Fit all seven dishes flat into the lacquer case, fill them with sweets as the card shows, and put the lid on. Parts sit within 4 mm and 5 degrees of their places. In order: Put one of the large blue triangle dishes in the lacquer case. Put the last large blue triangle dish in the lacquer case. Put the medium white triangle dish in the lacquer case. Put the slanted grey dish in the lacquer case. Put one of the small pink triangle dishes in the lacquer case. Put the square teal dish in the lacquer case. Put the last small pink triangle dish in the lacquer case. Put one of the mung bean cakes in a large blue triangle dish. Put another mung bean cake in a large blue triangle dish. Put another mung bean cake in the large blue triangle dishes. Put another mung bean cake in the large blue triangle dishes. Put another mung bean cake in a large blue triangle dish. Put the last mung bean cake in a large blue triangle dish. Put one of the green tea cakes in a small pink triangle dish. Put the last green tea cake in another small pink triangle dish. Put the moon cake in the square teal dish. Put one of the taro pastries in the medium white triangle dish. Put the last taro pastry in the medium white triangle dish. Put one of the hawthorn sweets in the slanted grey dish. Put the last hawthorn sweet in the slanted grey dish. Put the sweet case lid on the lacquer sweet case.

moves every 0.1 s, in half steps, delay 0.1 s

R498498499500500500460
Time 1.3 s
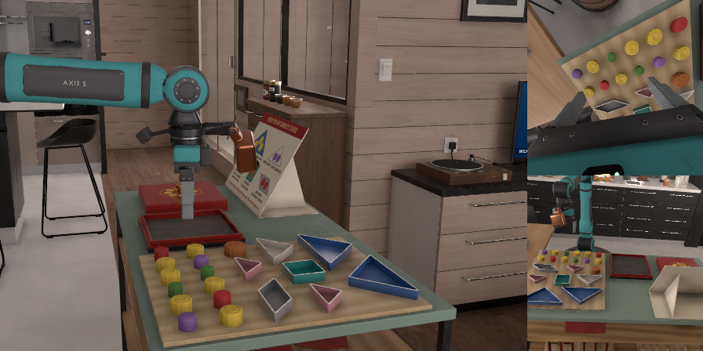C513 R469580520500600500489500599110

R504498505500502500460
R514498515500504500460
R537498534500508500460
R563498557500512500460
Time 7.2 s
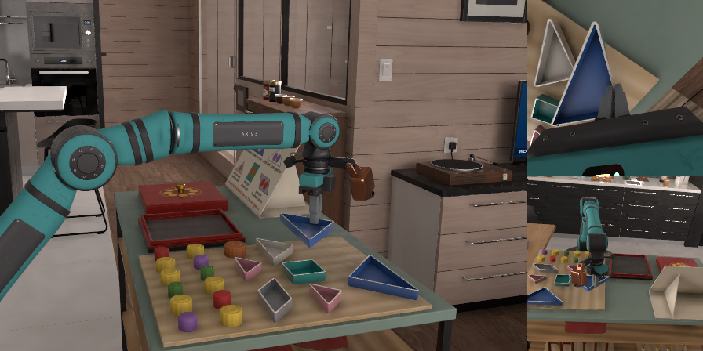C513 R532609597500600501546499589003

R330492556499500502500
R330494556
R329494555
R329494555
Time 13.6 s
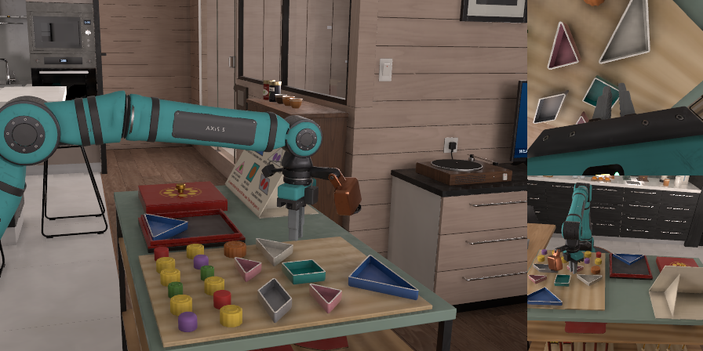C513 R529608555499600500546500589014

R633500386
R630502389
R624506394
R604514409
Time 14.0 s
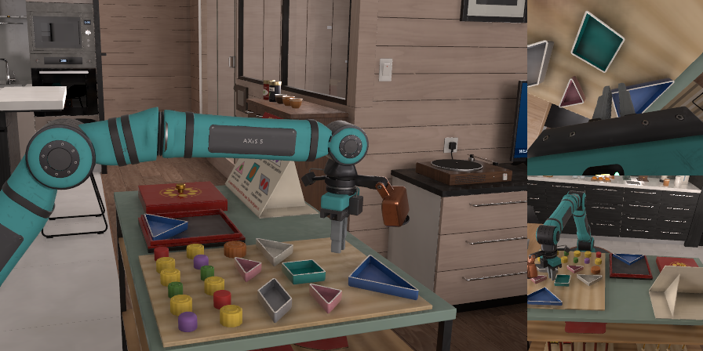C513 R551609537499600500546500589014

R580520429
R548522456
R527520475
hold
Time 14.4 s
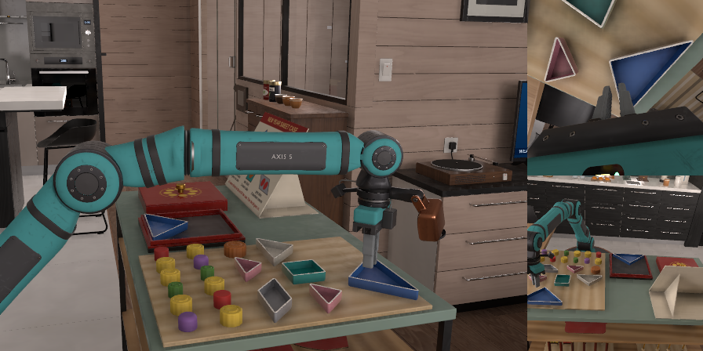C513 R562613527499600500546500589014

hold
R500500500
hold
hold
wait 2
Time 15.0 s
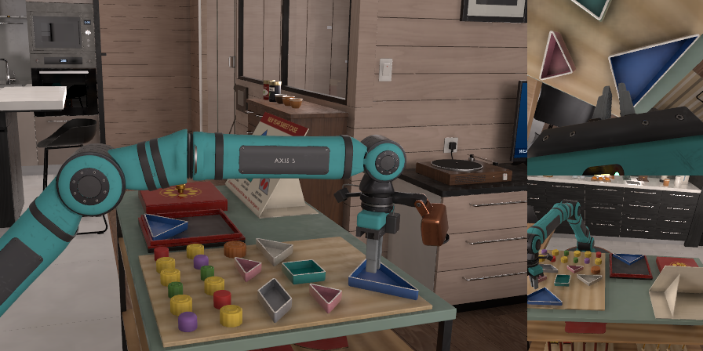C513 R562614527500600500546500589014

R496498502
hold
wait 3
R498510499
R498522499
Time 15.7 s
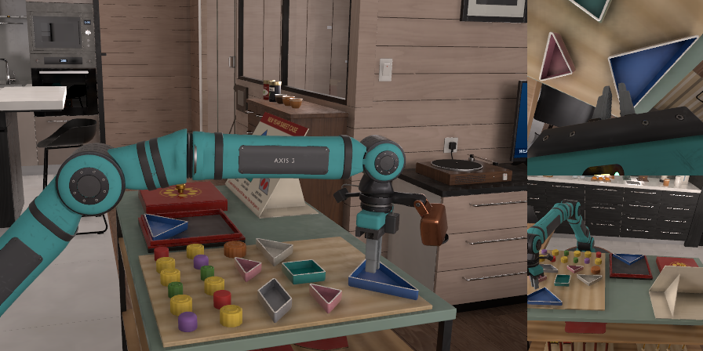C513 R562614527500600500546500589014

R498538499
R497546500
R497540500
R497530500
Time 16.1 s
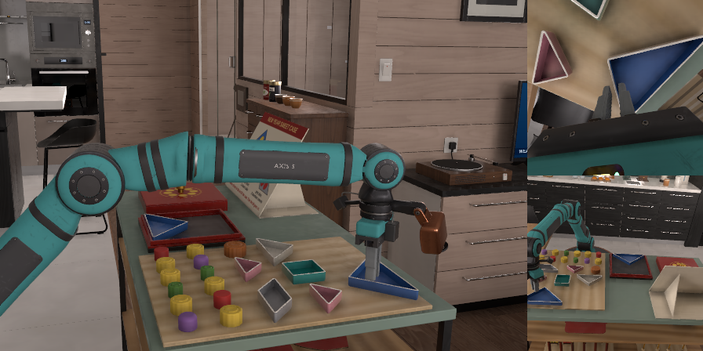C513 R562620527500600500546500589014

hold
hold
hold
R498498499500500500486
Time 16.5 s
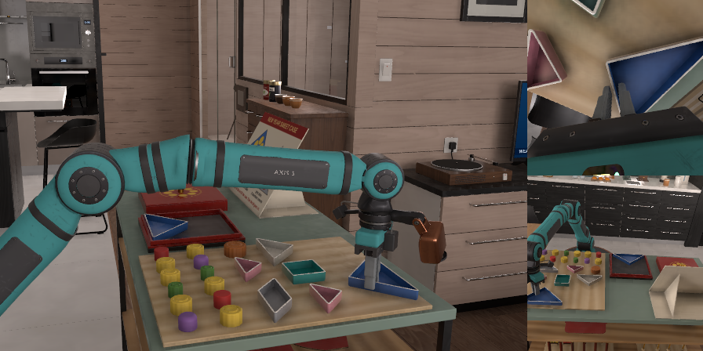C513 R562623527500600500546500589014

hold
hold
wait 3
R498484499
R496466502500498500500
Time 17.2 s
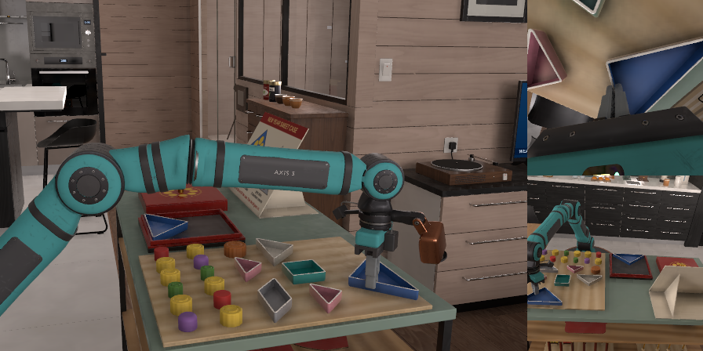C513 R562623527500600500546500589003

R485438514501494498500
R468416531501486498500
R439418562501474498500
R412438589500462500500
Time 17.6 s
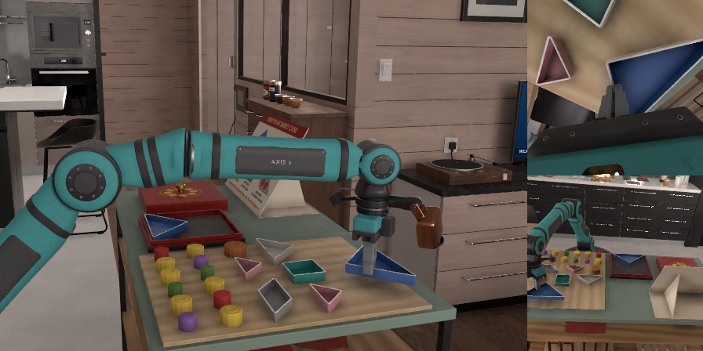C513 R558613531500600500540500592003

R392464610500454500500
R384480619500450500500
R383490620503448500500
R381494622503448500500
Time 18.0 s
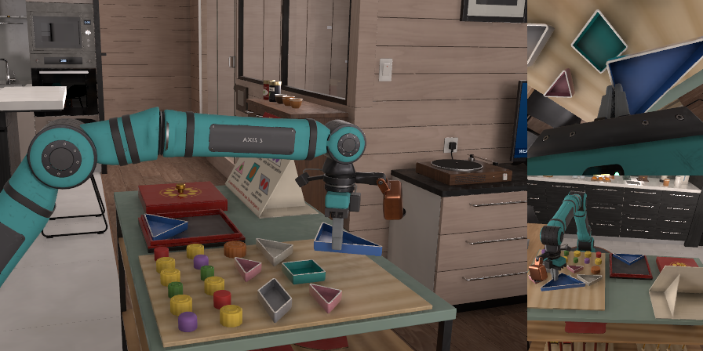C513 R541608550500600499514501599003

R380496621503448500500
R379496622502448501500
R380496621502448501500
R380496621502448501500
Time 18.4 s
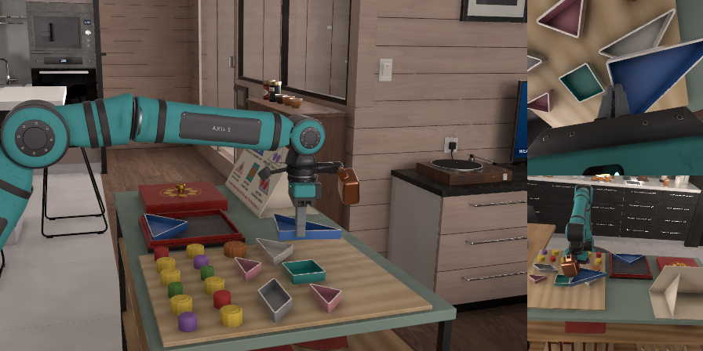C513 R522608569500600499485501599003

R381496622502448501500
R381496622502448501500
R381496622502448501500
R380496621502448501500
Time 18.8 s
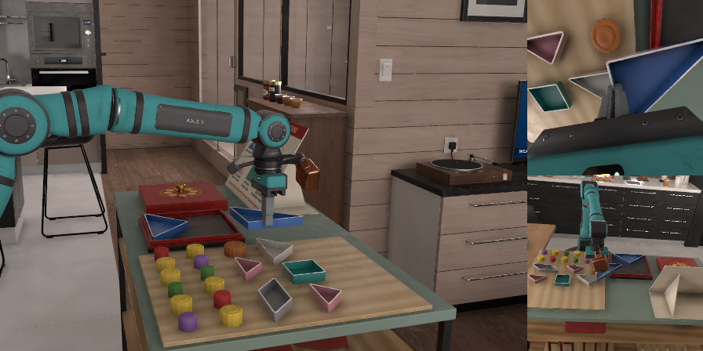C513 R506609587500600499460501592003

R380496621502448501500
R380494621503448500500
R381496622502448501500
R381496622502448501500
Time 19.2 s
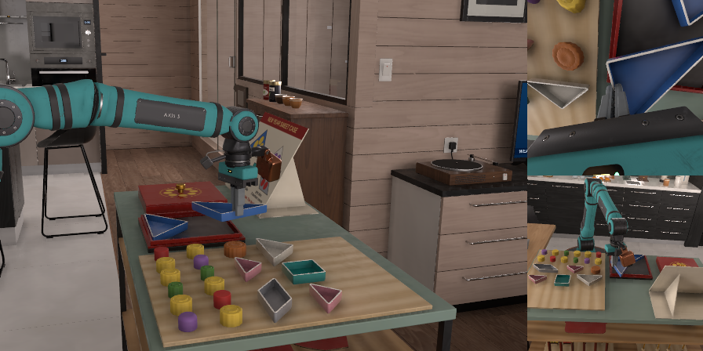C513 R484609609501600499433501574003

R385502617502450501500
R392510610502452501500
R411518591502462501500
R431524569502470501500
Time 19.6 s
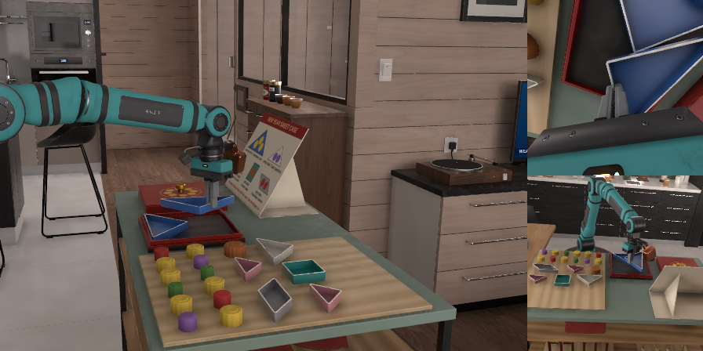C513 R467610627501600499415501553003

R458524541
R478520521502490501500
R490512507
R496504502
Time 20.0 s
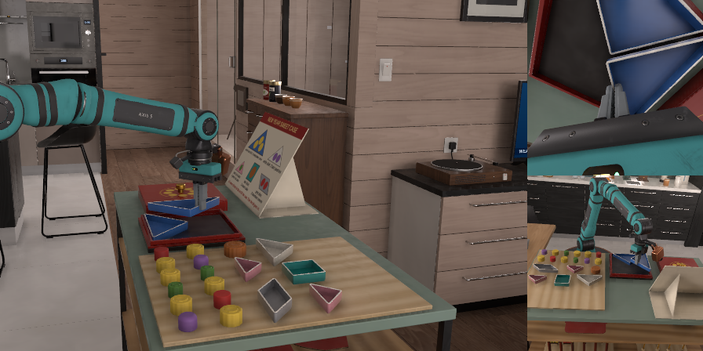C513 R462614632500600500411501546003

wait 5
R500496497
hold
hold
R498498496
R498500496
